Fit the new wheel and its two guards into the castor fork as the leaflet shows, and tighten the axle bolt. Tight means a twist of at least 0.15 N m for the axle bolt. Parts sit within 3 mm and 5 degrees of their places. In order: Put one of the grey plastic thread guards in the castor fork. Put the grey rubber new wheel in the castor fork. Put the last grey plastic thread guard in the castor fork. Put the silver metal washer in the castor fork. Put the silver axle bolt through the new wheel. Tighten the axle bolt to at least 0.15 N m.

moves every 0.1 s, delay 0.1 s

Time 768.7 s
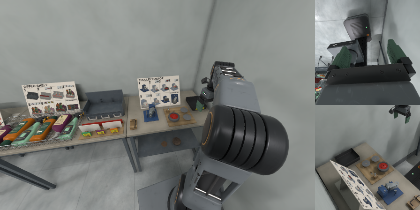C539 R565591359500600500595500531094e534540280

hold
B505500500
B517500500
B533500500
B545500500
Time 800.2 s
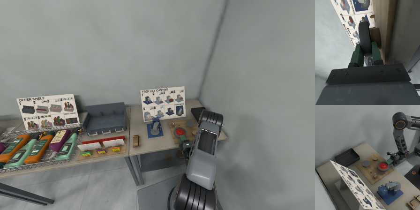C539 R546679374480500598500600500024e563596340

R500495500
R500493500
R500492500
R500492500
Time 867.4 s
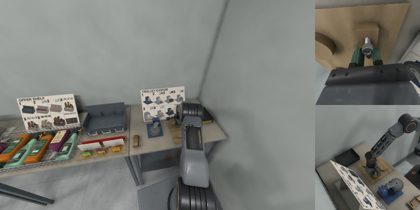C539 R545688409500600500468500595022e538586343

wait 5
R500500501500500500497
hold
hold
hold
R500500500501500500496
hold
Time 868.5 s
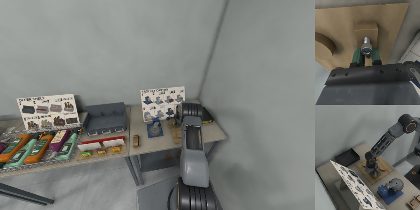C539 R545688409500600500468500595019e538586343

R500500500500500500497
hold
R500500500500500500497
hold
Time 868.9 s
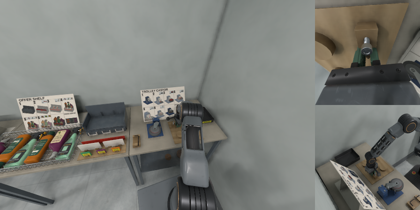C539 R545688409500600500468500595014e538586343

hold
hold
R500499500
R499498499
R499497499
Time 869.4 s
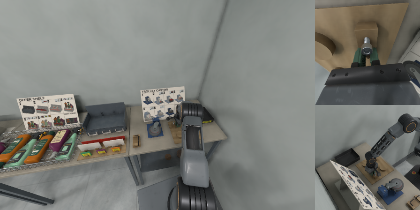C539 R545688409500600500468500595014e538586343

R499496500
R500495501
R500493500
R500492500
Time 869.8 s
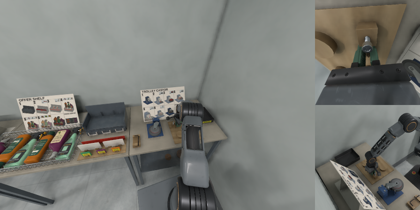C539 R545687409500600500468500595014e538584342

R500491500
R500492500
R501493500
R500495500
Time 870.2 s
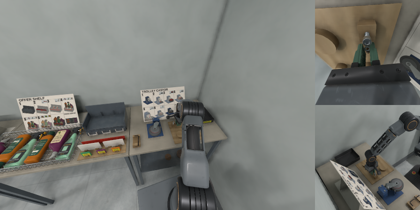C539 R545683409500600501468499595014e538582341

R500498500
hold
hold
R500495500
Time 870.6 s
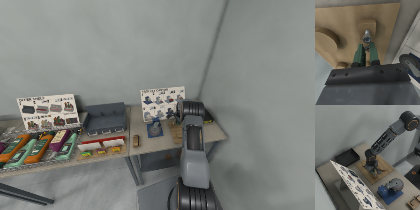C539 R545682409500600500468500595014e538582341

R500490499
R500487498
R500488498
R500487498
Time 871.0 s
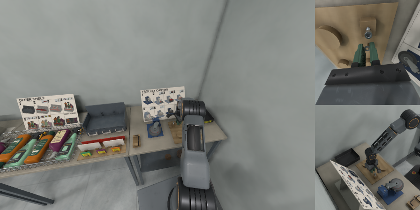C539 R545679408500600501468499595014e538579340

R499486498
R498486497
R496487495
R489487492
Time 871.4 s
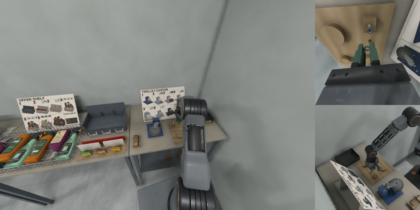C539 R544672407500600501468500595014e538575337

R481488490
R476489488
R473491486
R470494485
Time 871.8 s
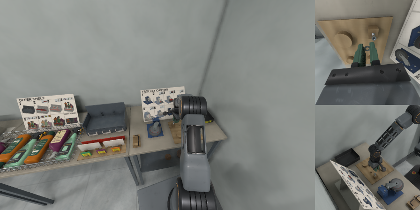C539 R536667402500600501468499595014e534569333

R467497486499500500500
R463498485
R461497484
R461497484
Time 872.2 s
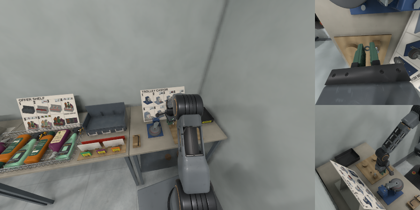C539 R521666395500600500468500595014e527565329

R463498486
R467499487
R473499489
R478501491
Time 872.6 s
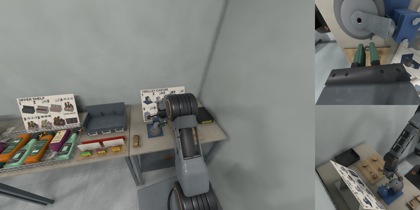C539 R506665389501600500468500595014e520562325

R481503493
R484504494
R486504494
R489505495
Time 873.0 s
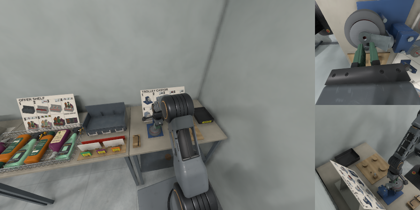C539 R498666386500600500468500595014e516561324

R491505496
R493505497
R494504498
hold
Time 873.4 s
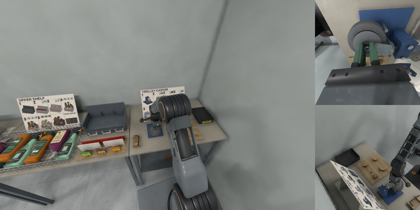C539 R495668384500600500468500595014e514562324

hold
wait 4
R500501500
hold
R500501500
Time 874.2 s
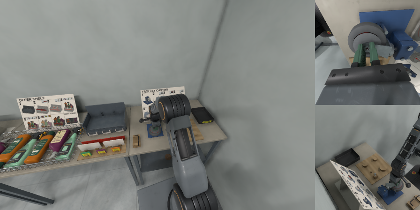C539 R494669384500600500468500595014e514562324

hold
R500501500
hold
hold
R500501500
hold
hold
R500500500
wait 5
R500500500500500500509
hold
hold
hold
hold
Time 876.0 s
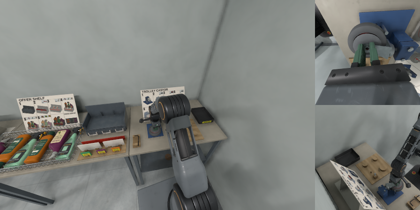C539 R494669384500600500468500595014e514563324

hold
hold
hold
R501496500500500500517
R501492500
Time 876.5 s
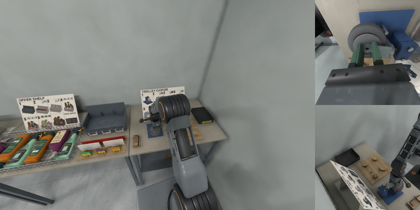C539 R494669384500600500468500595028e514563324

R501489500
R501490500
R500494500
R500498500
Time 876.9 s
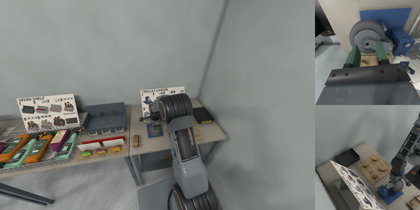C539 R494665384500600500468500595040e515561323

hold
hold
R508500504500500500497
R516500509
R522500512
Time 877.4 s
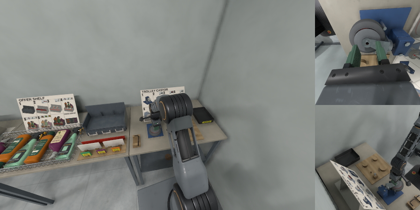C539 R496664385500600500468500595040e515561323

R525501512
R527501514501500500497
R528501515
R528501516500500500497
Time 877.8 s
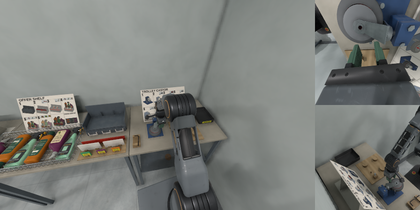C539 R506665390500600500468500595034e520562325

R529501516
R529502516500500500497
R529504517
R529506517500500500497
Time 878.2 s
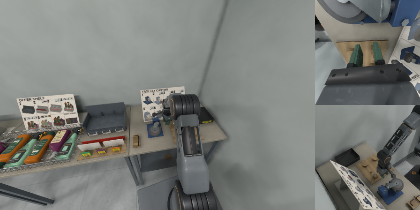C539 R518665398500600500468500595028e525565329

R528508516
R523509513
R518510511
R512510508
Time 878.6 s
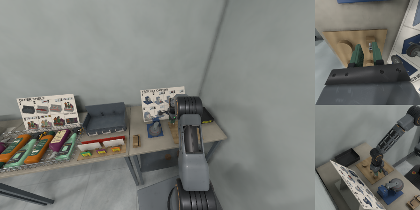C539 R530669404499600500468500595025e530571334

R508510504
R504510502
R502509501
R501506501
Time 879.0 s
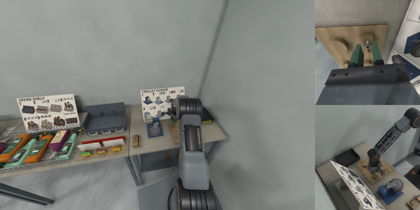C539 R533673407500600500468500595025e532575337

hold
hold
hold
R499502500500500500497
R499504500500500499496
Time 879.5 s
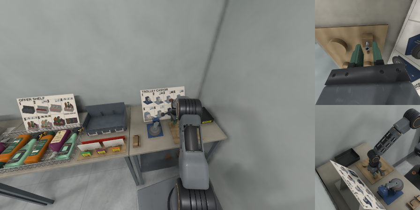C539 R534674407500600500468500595025e532576338

R499505500
R499504500
hold
hold
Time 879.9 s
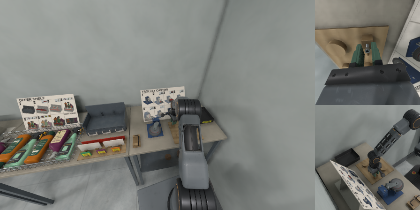C539 R533676407501600500468500595021e532577338

hold
R500500499500500500494
hold
R500500500500500500494
hold
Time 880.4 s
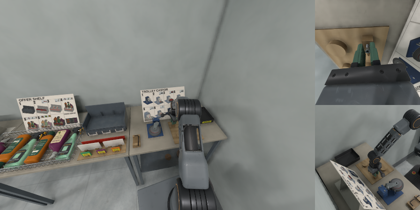C539 R533676407501600500468500595015e532577338

R500500500500500500496
hold
R500500500500500500496
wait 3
R500498500
R500497500
R500495500
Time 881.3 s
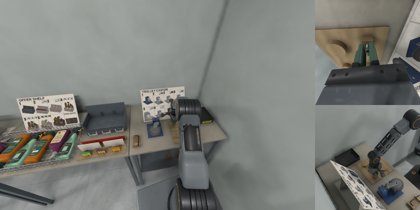C539 R533676407501600500468500595012e532577338

R500495500
R500493500
R500490500
R500488500
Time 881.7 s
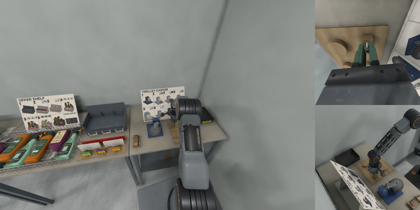C539 R533674407501600500468500595012e532575337

R500489500
R500489500
R500489500
R500489500
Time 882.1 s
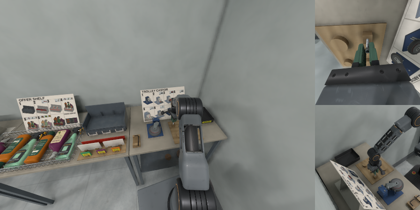C539 R533669407501600500468500595012e532573336

R500490500
R500493500
hold
hold
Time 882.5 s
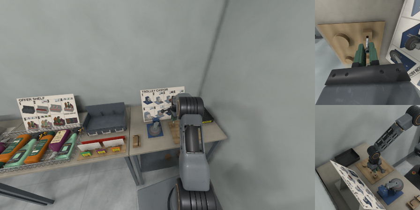C539 R533665407501600500468500595012e532571334

hold
R499496499
R498492499
R495489498500500501500
R494489496
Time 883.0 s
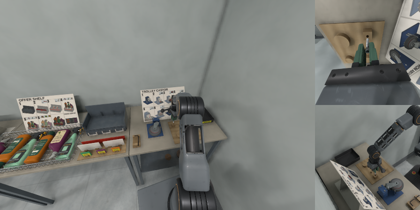C539 R533663407501600500468500595012e532570334

R492488495
R489488494
R486488492
R483489490
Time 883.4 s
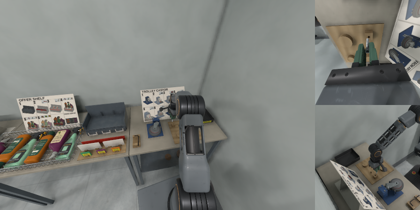C539 R529658405500600500468500595012e530567331

R478489488
R475491486
R473493485
R473496485
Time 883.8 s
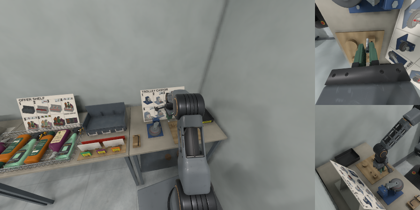C539 R520654399500600500468500595012e527562326

R473498485
R473499485
R473500485
R474500486
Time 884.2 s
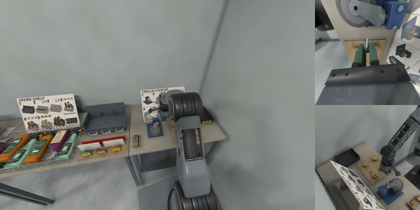C539 R509653393500600500468500595012e522558322

R478501488
R481501489
R485501492
R488502493
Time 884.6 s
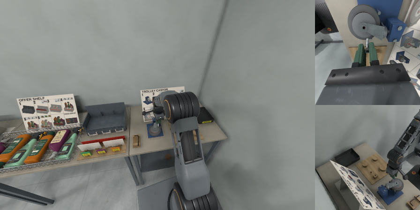C539 R499653387500600500468500595012e518557319

R490504494
R492506496
R494506497
R495505498
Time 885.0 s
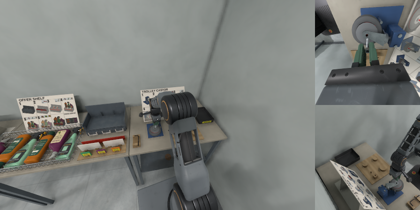C539 R495654385500600500468500595012e516557318

R497503499
hold
hold
hold
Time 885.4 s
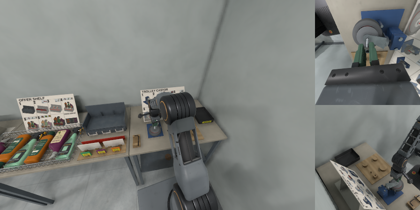C539 R493656384500600500468500595012e515557318

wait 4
R500501499
R500501499500499499500
R500501500
hold
R501501500
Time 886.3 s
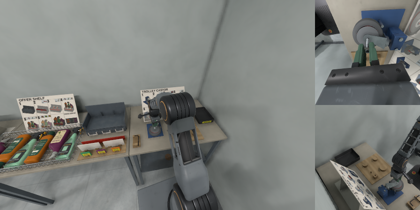C539 R493656384501600500467500594012e515557319

hold
hold
R500501500
hold
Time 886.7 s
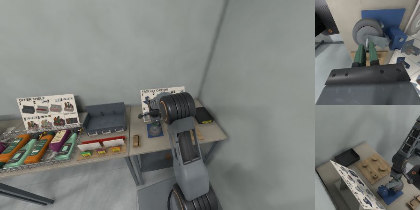C539 R493657384501600500467500594012e515557319

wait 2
R500501500
hold
R500501500
R500501500
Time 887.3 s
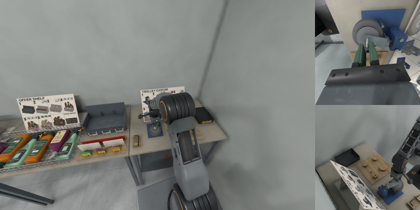C539 R493657384501600500467500594012e515558319

hold
R500501500
R500501500
R500502500
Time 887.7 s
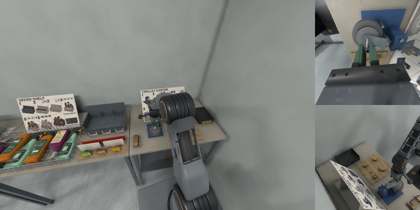C539 R493658384501600500467500594012e515558319

hold
R500502500
hold
R500501500
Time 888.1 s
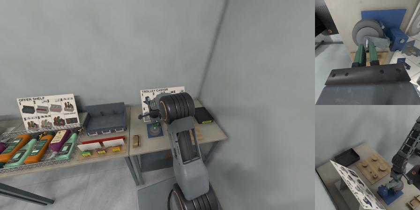C539 R493658384501600500467500594012e515558319

R500501500
hold
R500502500
R500503500
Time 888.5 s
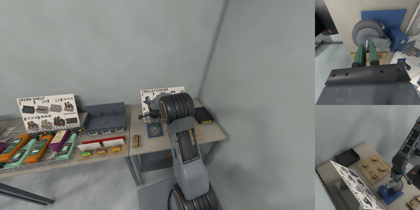C539 R493659384501600500467500594012e515558320

R500504500
R500505500
R500505499
R500504500
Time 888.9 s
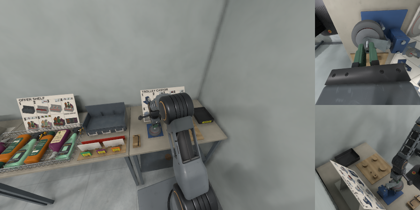C539 R493661384501600500467500594012e515559320

R500504500
R501504500
R501505500
R500505500
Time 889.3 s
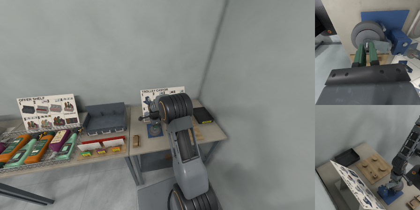C539 R493662384501600500467500594012e514560321

R500504500
R500502500
R500501500
hold
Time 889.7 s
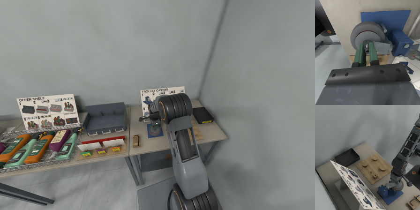C539 R493664384501600500467500594012e514560322

R500501500
R500501500
R500501500
R500501500
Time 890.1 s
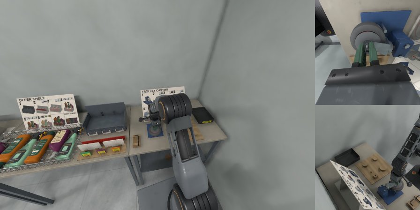C539 R493665384501600500467500594012e514561322

hold
R500501500
hold
R500501500
hold
R500502500
hold
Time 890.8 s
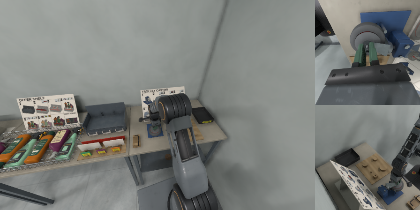C539 R493665384500600500467500594012e514561322

hold
R500501500
hold
R500501500
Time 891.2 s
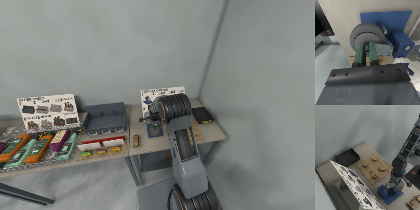C539 R493666384500600500467500594012e514561323

hold
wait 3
R501501500
hold
R500501500
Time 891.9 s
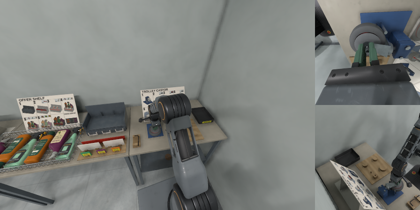C539 R493666384501600500467500594012e514561323

hold
R500501500
R500501500
R500501500
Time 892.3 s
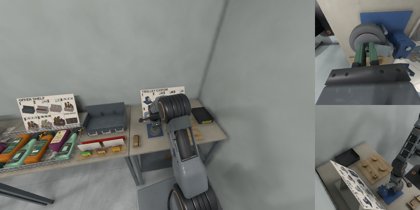C539 R493667384501600500467500594012e514562323

hold
R500501500
hold
hold
R500502500
hold
R500500500
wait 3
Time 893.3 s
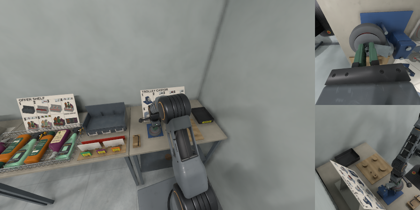C539 R493667384501600500467500594012e514562323

hold
hold
R500500500500500500514
R500500500500500500507
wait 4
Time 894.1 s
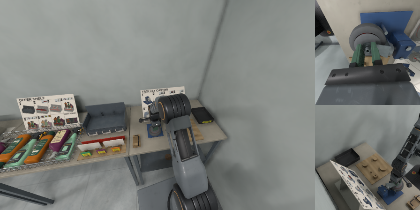C539 R493667384501600500467500594024e514562323

hold
hold
R501500501
R502499501500501501500
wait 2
